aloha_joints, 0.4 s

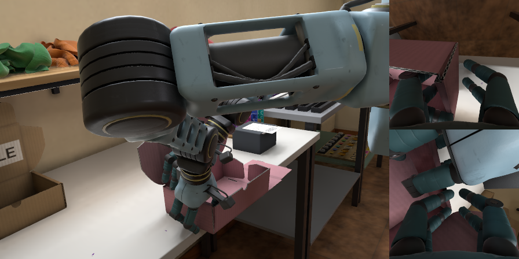R joints 82 14 -107 91 59 -27 22, 486 145 87, 30 66 -69, 16 68 72, 7, tips 18 -7 128, 19 16 131, -19 16 131, -19 -13 130. L joints 94 54 -125 120 63 -42 -19, 426 148 24, 25 -27 -93, 13 96 -25, 30, tips 18 23 131, 19 -23 130, -19 -22 130, -19 23 131. Torso joints 697. Base. Camera 8 653 428, 60 -74 -30, -79 -62 -5
[1.635, 0.944, -2.179, 2.092, 1.094, -0.729, -0.326, 0.27, 0.018, 0.023, 0.131, 0.019, -0.023, 0.130, -0.019, -0.022, 0.130, -0.019, 0.023, 0.131, 1.437, 0.244, -1.872, 1.585, 1.036, -0.479, 0.385, 0.06, 0.018, -0.007, 0.128, 0.019, 0.016, 0.131, -0.019, 0.016, 0.131, -0.019, -0.013, 0.130, 0.697, 0.000, 0.000, 0.000]

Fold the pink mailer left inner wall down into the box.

[1.634, 0.944, -2.179, 2.095, 1.088, -0.731, -0.320, 0.27, 0.018, 0.023, 0.131, 0.019, -0.023, 0.131, -0.019, -0.023, 0.131, -0.019, 0.023, 0.131, 1.525, 0.376, -1.855, 1.740, 1.104, -0.522, 0.353, 0.43, 0.019, -0.045, 0.133, 0.019, 0.020, 0.131, -0.019, 0.020, 0.131, -0.019, -0.023, 0.132, 0.698, 0.000, 0.000, 0.000]
